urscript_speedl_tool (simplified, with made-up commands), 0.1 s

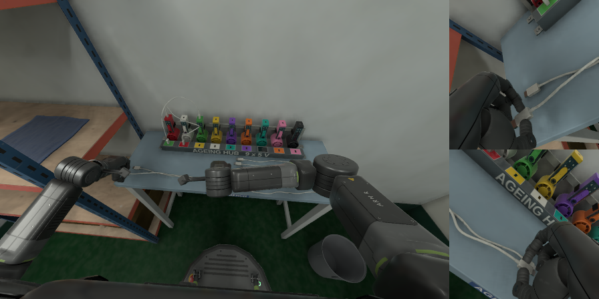R -32 546 307, 0 100 4, -1 -4 100, 0, tips 18 36 105, 18 57 107, 7 44 63, -10 41 56, -22 41 52. L -414 546 328, -13 99 0, 3 1 -100, 3, tips 18 -34 106, 18 -61 107, 7 -44 63, -10 -42 57, -22 -41 51. Base. Camera 580, 0 76 65, 100 0 0

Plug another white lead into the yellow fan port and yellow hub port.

right: speedl(in_tool([-0.017, -0.007, -0.002, -0.04, -0.17, -0.60]), a=5)
right: rq_move(254)
right: set_thumb([0.000, 0.000, 0.000])
right: set_index([-0.009, 0.000, 0.004])
right: set_middle([0.000, 0.009, -0.010])
right: set_ring([0.001, 0.009, -0.003])
right: set_little([0.000, 0.000, 0.000])
left: speedl(in_tool([0.026, -0.012, -0.007, 0.07, -0.08, 0.58]), a=5)
left: rq_move(255)
left: set_thumb([0.000, 0.000, 0.000])
left: set_index([0.000, 0.000, 0.000])
left: set_middle([0.000, 0.000, 0.000])
left: set_ring([0.000, 0.000, 0.000])
left: set_little([0.000, 0.000, 0.000])
set_base([0.000, 0.000, 0.00])
